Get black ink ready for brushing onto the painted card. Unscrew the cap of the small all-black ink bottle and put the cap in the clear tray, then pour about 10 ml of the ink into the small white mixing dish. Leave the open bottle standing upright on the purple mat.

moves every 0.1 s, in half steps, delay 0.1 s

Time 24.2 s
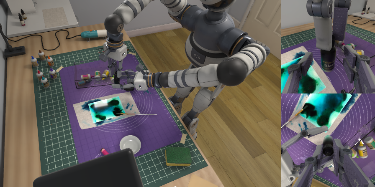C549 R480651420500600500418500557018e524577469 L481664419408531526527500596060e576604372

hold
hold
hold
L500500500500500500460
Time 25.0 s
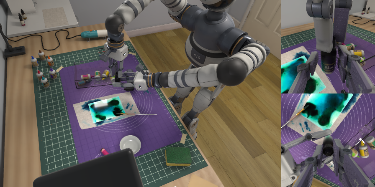C549 R480651420500600500418500557018e524577469 L481664420408531526527500596025e576604372

hold
hold
hold
L500500500500500500490
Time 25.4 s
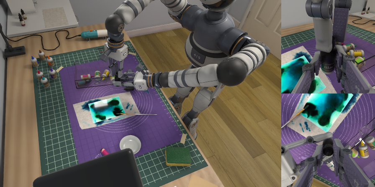C549 R480651420500600500418500557018e524577469 L481664420408531526527500596025e576604372

hold
hold
R500498500500478500500
R500498500500452500500
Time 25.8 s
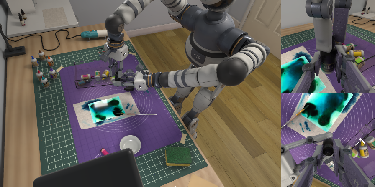C549 R480651420500600500416500554018e524577469 L481664420408531526527500596025e576604372

R500498500500418500500
R500500500501396498500
R500500500501380498500
R500500500500376500500
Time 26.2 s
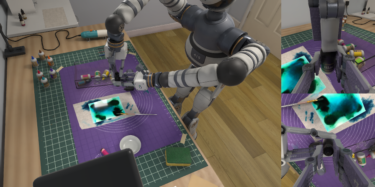C549 R480651420500600500400500495018e520577471 L481664420408531526527500596025e576604372

R500498500498378499500
R500498500500378500500e470506525
R500498500501378498500
R500498500499376497500
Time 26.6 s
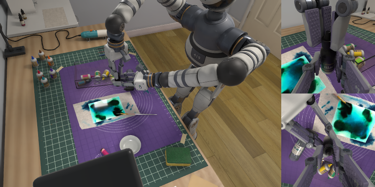C549 R481651420499600500434500425018e515578475 L481663419408531526527500596025e576604372

R500500500499376497500
R500498500498376499500
R500498500500376500500
R500498500500378500500e472516515
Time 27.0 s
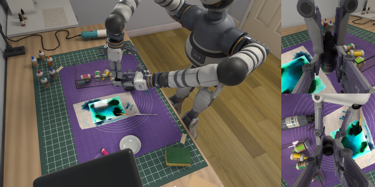C549 R480651420500600500509500400018e511580478 L481663419408531526527500596025e576604372

R500498500500378500500
R500500500499376497500
R500498500499376497500
R501498498501376498500
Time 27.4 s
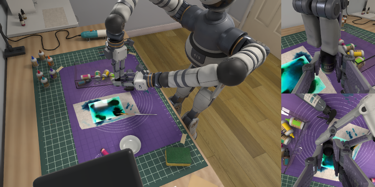C549 R480651420500600500578500437018e506583481 L481664419409531526527500596025e576604372

R501498498500376500500
R503498499500378500500e480518513
R502500501498376499500
R502500501499376497500
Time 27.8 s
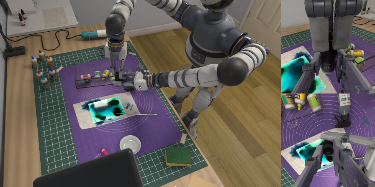C549 R480651420499600500599501512018e503586483 L481664419408531526527500596025e576604372

R500498500501376498500
R501498498500378500500
R501498498500378500500 L498500499
R502498501501376498500e486520506
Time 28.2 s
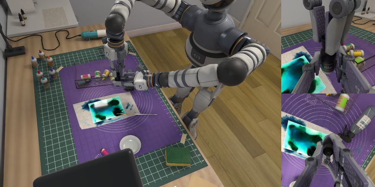C549 R480651420500600500561500580018e501589484 L481664419408531526527500596025e576604372

R502498501501376498500
R502500501499376497500
R500498500498376499500
R500498500500378500500
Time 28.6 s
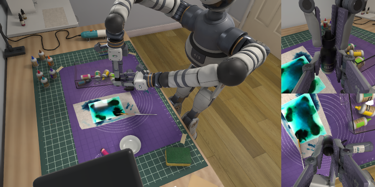C549 R480651420500600499484501599018e498592485 L481664420409531526527500596025e576604372

R502496501500376500500e490516502
R502496501500378500500
R500496500500380500500
R500494500500392500500
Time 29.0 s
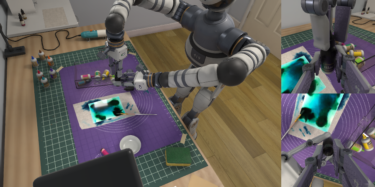C549 R480650420500600500418500557018e497594485 L481663420408531526527500596025e576604372

R500496500501428498500
hold
hold
hold
